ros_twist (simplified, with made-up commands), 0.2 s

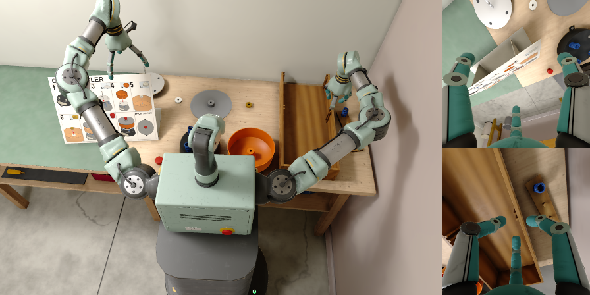R 551 -491 149, 10 -4 -99, -79 -62 -5, 40, tips 0 -28 147, 25 14 147, -24 14 147. L 544 359 340, 0 0 -100, 0 -100 0, 142, tips 0 82 147, 71 -41 147, -71 -41 147. Base. Camera -434 -81 1238, 56 4 -83, 5 -100 -2

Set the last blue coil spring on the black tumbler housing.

right_twist: {linear: {x: 0.081, y: -0.200, z: -0.085}, angular: {x: -0.01, y: -0.02, z: -0.18}}
right_gripper: {position: 0.041}
right_thumb: {thumb_x: 0.000, thumb_y: 0.000, thumb_z: 0.000}
right_index: {index_x: 0.000, index_y: 0.000, index_z: 0.000}
right_middle: {middle_x: 0.000, middle_y: 0.000, middle_z: 0.000}
left_twist: {linear: {x: 0.000, y: 0.000, z: 0.000}, angular: {x: 0.00, y: 0.00, z: 0.00}}
left_gripper: {position: 0.142}
left_thumb: {thumb_x: 0.000, thumb_y: 0.000, thumb_z: 0.000}
left_index: {index_x: 0.000, index_y: 0.000, index_z: 0.000}
left_middle: {middle_x: 0.000, middle_y: 0.000, middle_z: 0.000}
cmd_vel: {linear: {x: 0.000, y: 0.000}, angular: {z: 0.00}}
